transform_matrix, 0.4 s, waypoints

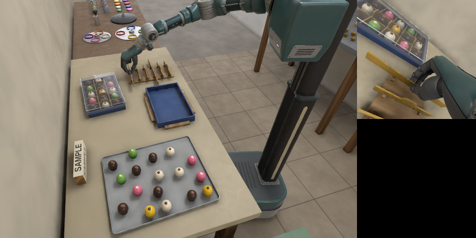R 722 -214 890, 8 3 -100, 96 26 9, 0, tips 15 40 124, 24 53 125, 6 53 125, -10 41 58, -22 41 52. Base. Camera 507 874 1559, -3 -73 -68, -100 3 0
matrix: -0.262 0.961 0.083 0.722 0.965 0.260 0.030 -0.214 0.007 0.088 -0.996 0.890; gripper: 0.000; thumb: 0.015 0.040 0.124; index: 0.024 0.053 0.125; middle: 0.006 0.053 0.125; ring: -0.010 0.041 0.058; little: -0.022 0.041 0.052
base: 0.000 0.000 0.000

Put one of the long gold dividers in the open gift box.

matrix: -0.252 0.964 0.081 0.690 0.968 0.250 0.027 -0.183 0.006 0.086 -0.996 0.943; thumb: 0.016 0.052 0.119; index: 0.023 0.048 0.122; middle: 0.005 0.047 0.122; ring: -0.010 0.042 0.056; little: -0.021 0.041 0.052
base: 0.001 -0.001 0.000
